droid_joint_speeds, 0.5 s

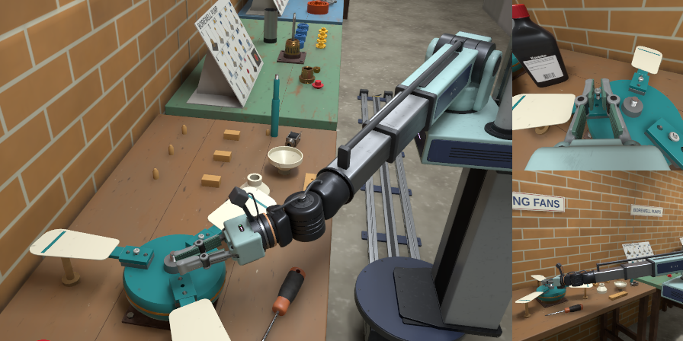R joints -59 82 148 153 -80 -31 -94, 642 745 1028, 87 44 -20, 45 -89 -1, 11. Torso joints 683. Base. Camera 449 1321 1601, 11 -83 -54, -99 -14 2

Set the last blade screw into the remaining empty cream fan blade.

[0.00, -0.03, 0.003, 0.003, -0.07, 0.00, 0.07, 1.00, 0.000, 0.000, 0.000, 0.000]
